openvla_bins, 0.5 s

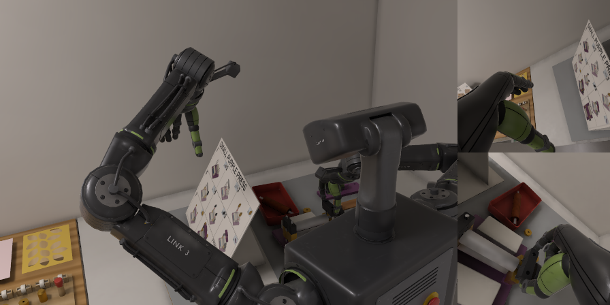R 301 153 1395, 6 90 44, -35 -40 85, 34, tips 15 13 124, 14 79 125, 6 45 62, -10 42 56, -22 42 51. L -98 -21 1051, 8 89 44, 57 33 -76, 96, tips 15 12 123, 21 -106 124, 4 -106 125, -13 -107 122, -28 -104 102. Base. Camera 912, -8 -89 -45

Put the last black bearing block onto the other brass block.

129 139 134 128 128 128 53 127 118 129 127 138 129 128 128 128 128 128 128 128 128 128 128 128 128 128 128 128 255 128 128 128 128 128 128 128 128 128 128 128 128 128 128 128 128 128 128
